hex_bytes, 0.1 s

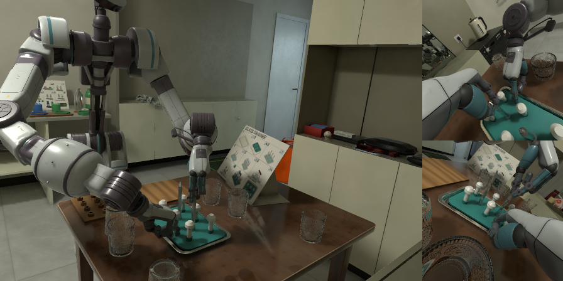R -125 550 834, 4 100 4, 79 -6 61, 0, tips 44 96 117, 40 136 150, 7 50 80. L -25 429 936, -1 100 1, -14 -1 99, 0, tips 13 -49 153, 33 -67 155, 9 -56 87. Base. Camera 572, 2 24 97, 100 -7 0

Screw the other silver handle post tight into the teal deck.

800800800800800800FFF800800800800800800800800800800800800800800800FFF7DC80E8008167E3801800800800800800800
